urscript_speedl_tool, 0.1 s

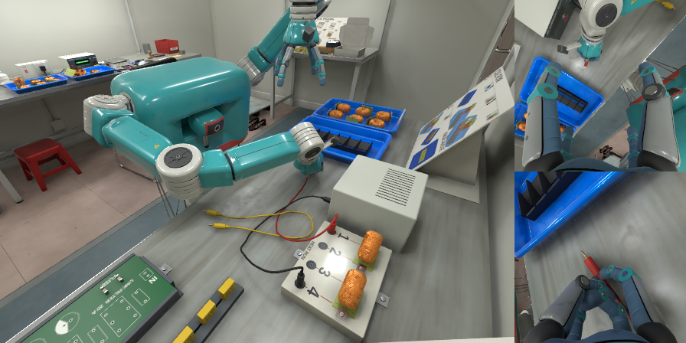R 156 454 648, 22 79 57, -27 61 -74, 0, tips 0 16 97, 8 0 121, 0 -15 75, -8 0 121. L 104 175 677, 0 100 0, -69 0 -72, 126, tips 0 73 123, 73 0 123, 0 -73 123, -73 0 123. Base. Camera 469, -1 58 82, 100 2 0

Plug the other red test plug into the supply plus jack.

speedl(in_tool([0.008, -0.039, -0.104, 0.00, 0.35, 0.47]), a=5) # right
rq_move(255) # right
set_thumb([0.000, 0.000, 0.000]) # right
set_index([-0.010, 0.000, 0.000]) # right
set_middle([0.000, 0.000, 0.000]) # right
set_ring([0.000, 0.000, 0.009]) # right
speedl(in_tool([0.000, 0.000, 0.000, 0.00, 0.00, 0.00]), a=5) # left
rq_move(0) # left
set_thumb([0.000, 0.000, 0.000]) # left
set_index([0.000, 0.000, 0.000]) # left
set_middle([0.000, 0.000, 0.000]) # left
set_ring([0.000, 0.000, 0.000]) # left
set_base([0.000, 0.000, 0.00])
